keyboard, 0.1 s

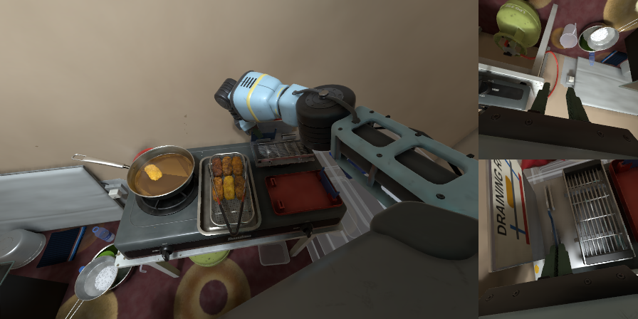R 79 446 523, 53 84 8, 15 0 -99, 3. L -391 554 -46, -15 69 70, -98 0 -21, 32. Base. Head -24 49. Camera 1145, 0 75 66, 100 0 0

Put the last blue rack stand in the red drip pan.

R> r4 x2
